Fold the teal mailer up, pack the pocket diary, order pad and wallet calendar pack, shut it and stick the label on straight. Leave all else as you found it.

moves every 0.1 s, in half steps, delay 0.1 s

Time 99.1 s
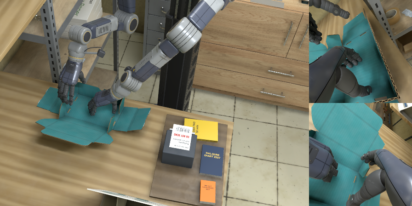C547 R440797540506600504461506408096t514487623i521607624m504607625r488607621l472605602e486769624 L467819537500600500599500485069t515493625i521409625m504409626r487412622l473410608e538706524

L506438501t500502499i500503500m499500500
R505498505498494500500 L508428503500500500500m500503499
R507500505498482500500 L508430501m501504500
R509502505498466500500 L510442501500496500500
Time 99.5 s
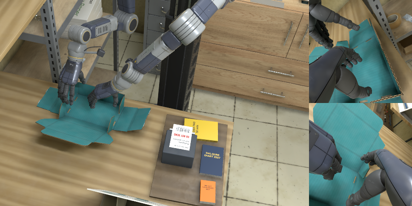C547 R440796541506600503467505406096t515488623i521606624m504607625r488607621l472605602e486769624 L469804537500600500599500486069t515494624i521411625m504410625r487412622l473410608e540692522

R510502503496448501500 L516460498501490504500
R512502502496438501500 L530476498503480508500e553498471
R514502502496434501500 L548486496504468512500e583526459
R515502504494432501500e488496481 L562490496506456515500e615558455
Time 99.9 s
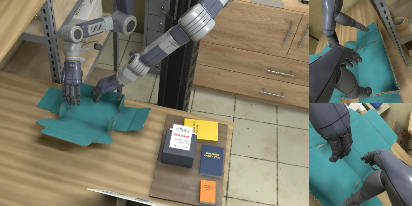C547 R442797541504600503511502401096t515487623i521606624m504607625r488607621l472605602e483768620 L474798537494600501600506501068t515495624i521411625m504411626r487412622l473409608e552690516

R517502506494432501500e477492463 L578490494510444517500e644584463
R515502506496432502500 L586488495513438521500e657598484
R515502504496434502500 L588486495515436522500
R513506504498442502500 L586486495519436520500
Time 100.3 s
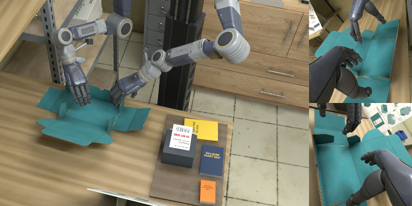C547 R446798542502600501559499419096t515487623i521606624m504607625r488607621l472605602e478766612 L492795535478597504587518546068t515495624i521411625m504411626r487412622l473409608e586710512

R512514502498458502500 L584488495520438518500e629576548
R512520500498476500500 L578492496520444518500e610558554
R510522501500488500500 L568496495518454514500
R508522501 L558508495515466510500
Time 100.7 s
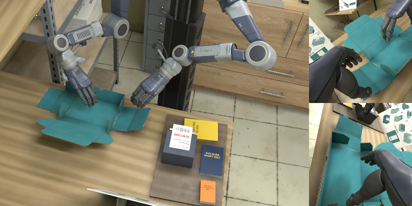C547 R448802542501600500576499435096t515487623i521606624m504607625r488607621l472605602e476765610 L508792533463593505557518580068t515495624i521411625m504411626r487412622l473409608e611724524

R508524499500498500500 L551526489511478507500
R508528499 L548540484506488503500
R506532499 L546550480e536500528
R504542501 L540554481e525502523
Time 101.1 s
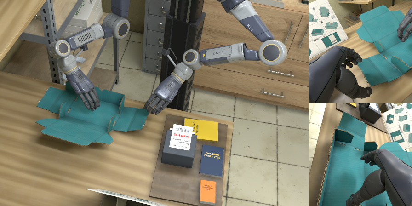C547 R450808541501600500576499435096t515487623i521606624m504607625r488607621l472605602e477765611 L519800529459591506547516587068t515495624i521411625m504411626r487412622l473409608e622727533

R504558501 L530552486e517514524
R502562502 L517548494e509524521
R500548502 L504546499e496530519
R500532502 L496542502e490530515
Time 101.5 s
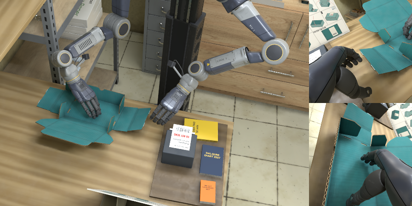C547 R450820541502600500576499435096t515487623i521606624m505606624r488607621l472605602e477766612 L523811527459591506547515587068t515495624i521411625m504411626r487412622l473409608e625732538

R501528504 L496534502e491524511
R501532506m499500502 L496522502e493516507
Rm498500502 L498510498e496508502
Rt501502501 Le500502500
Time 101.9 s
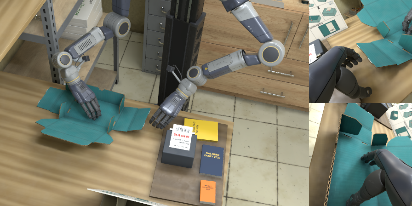C547 R450820540502600497576497435096t515486622i521606624m505606624r488607621l472605602e477765611 L523816528459591506547516587068t515495624i521411625m504411626r487412622l473409608e623736540

Rm498501503
Rt501503501m497501503
Rm497502503
Rt500504501
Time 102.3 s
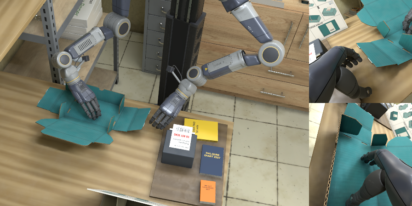C547 R450820540502600497576496435096t515486622i521606624m505606625r488607621l472605602e477765612 L523816528459591506547516587068t515495624i521411625m504411626r487412622l473409608e623736540

Rm496502502 L496500497
L495502495
hold
Rt501504501m496502502
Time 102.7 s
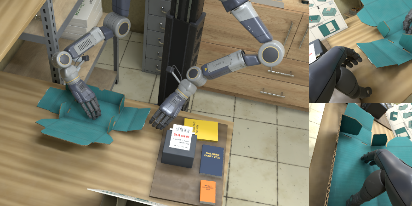C547 R450820541502600497576496436096t515486622i521606624m505606625r488607621l472605602e476765612 L522817527459591506547516587068t515495624i521411625m504411626r487412622l473409608e623736540

Rt501505501
Rm495502502
Rt501505502
hold
Rt501506502
Rt501506501
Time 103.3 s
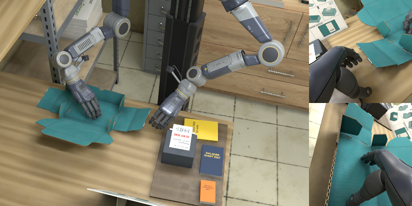C547 R450820541502600497577496436096t515487623i521606624m504606626r488607621l472605602e476765611 L522816527459591506547516587068t515495624i521411625m504411626r487412622l473409608e623736540

hold
hold
Rt501507502 L490500499
Rm495501501 L480498503
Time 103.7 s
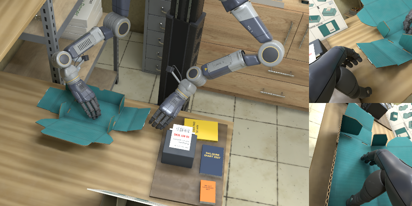C547 R450820541502600497577496436096t515488623i521606624m504607626r488607621l472605602e476765611 L522816527459591506547516587068t515495624i521411625m504411626r487412622l473409608e622736540

Rt501505501 L474492505
Rt501505501 L472486506
Rm495501501 L474480505
L474472505
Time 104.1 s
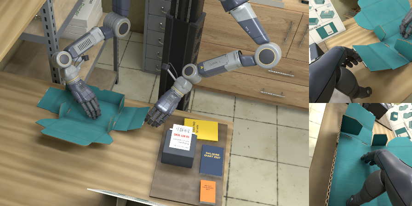C547 R450820541502600497577497436096t515488622i521606624m504607625r488607621l472605602e476765611 L517813529459591506547516587068t515495624i521411625m504411626r487412622l473409608e619736537

L474470503
Rm495500501 L474470503
L471470506499500496500
L465470509499500494500e460494469
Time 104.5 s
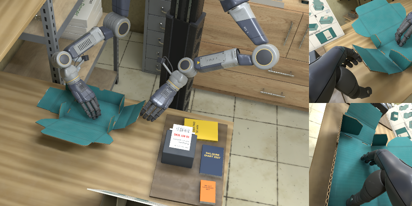C547 R450820541502600497577497436096t515488623i521606624m504607625r488607621l472605602e476765611 L511806531460591505547515587068t515495624i521412625m504411626r487412622l473409608e615735533

Rt502504501 L459470509499500492500
Rm495499502 L457470510497500492500
L455474510497500490500
L453478512496500488500
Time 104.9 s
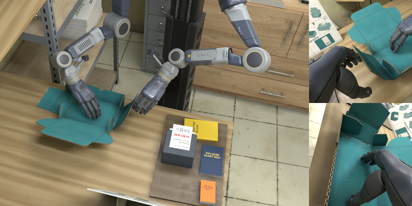C547 R450820541502600497577497436096t515488622i521606624m504607625r488607621l472605602e476766611 L503799533466594504548514587068t515495624i521412625m504411626r487412622l473409608e604735527

L451482512496500488500e429506483
L449484513496500486500
L447490513496500486500
Rm495499502 L447496515496500488500
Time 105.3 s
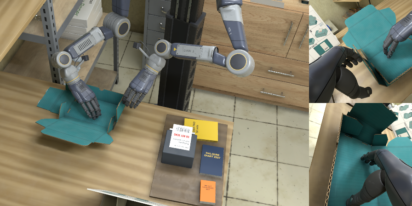C547 R450820541502600497577497436096t515487622i521606624m504607625r488607621l472605602e476765611 L492796537475597501549512586068t515495624i521412625m504411626r487412622l473409608e588737525

L455498514497500490500i500500501
L463498511497498492500
L476500505
L490502499500500498500
